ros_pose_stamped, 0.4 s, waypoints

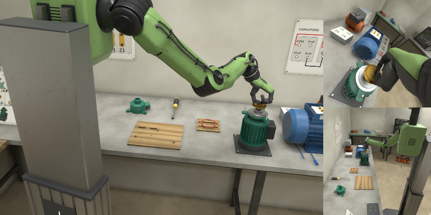R 516 -566 213, -1 0 -100, 20 -98 0, 0, tips 13 36 106, 20 53 108, 7 45 74, -10 41 66. Base. Camera -685 -544 767, 83 31 -46, 35 -94 2
pose: {position: {x: 0.5161, y: -0.5662, z: 0.2125}, orientation: {x: -0.995, y: -0.100, z: 0.004, w: 0.000}}
gripper: {position: 0.0000}
thumb: {thumb_x: 0.0131, thumb_y: 0.0364, thumb_z: 0.1061}
index: {index_x: 0.0196, index_y: 0.0526, index_z: 0.1077}
middle: {middle_x: 0.0069, middle_y: 0.0448, middle_z: 0.0740}
ring: {ring_x: -0.0100, ring_y: 0.0415, ring_z: 0.0659}
base: {forward: 0.0000, left: 0.0000, turn_left: 0.000}

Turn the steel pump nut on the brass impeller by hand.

pose: {position: {x: 0.5193, y: -0.5639, z: 0.2123}, orientation: {x: -0.995, y: -0.101, z: 0.003, w: -0.001}}
gripper: {position: 0.0036}
thumb: {thumb_x: 0.0174, thumb_y: 0.0325, thumb_z: 0.1062}
index: {index_x: 0.0180, index_y: 0.0590, index_z: 0.1087}
ring: {ring_x: -0.0100, ring_y: 0.0415, ring_z: 0.0651}
base: {forward: 0.0000, left: 0.0000, turn_left: 0.001}
